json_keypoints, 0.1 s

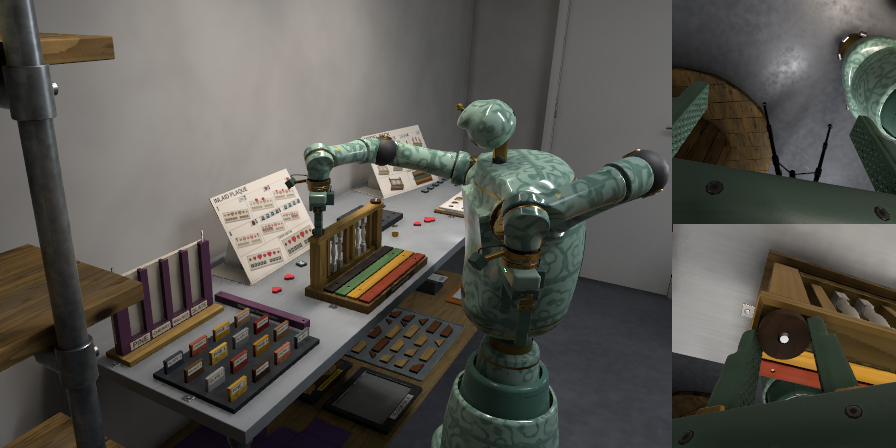R 578 -65 218, 1 -1 -100, 0 -100 1, 37. L 175 564 275, 0 1 -100, 0 -100 -1, 110. Base. Camera 484 1562 839, 2 -94 -35, -100 -3 0
{"right": {"points": [577.3, -63.1, 337.9, 578.1, -36.2, 217.6, 578.0, -93.0, 218.3]}, "left": {"points": [175.3, 562.9, 394.7, 175.5, 498.7, 274.2, 175.3, 628.7, 275.1]}, "base": [0.0, 0.0, 0.000]}

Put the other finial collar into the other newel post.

{"right": {"points": [577.8, -63.0, 331.4, 578.5, -40.0, 211.1, 578.5, -88.9, 211.7]}, "left": {"points": [175.4, 562.7, 394.8, 175.5, 498.6, 274.3, 175.4, 628.5, 275.2]}, "base": [0.1, 0.2, 0.000]}
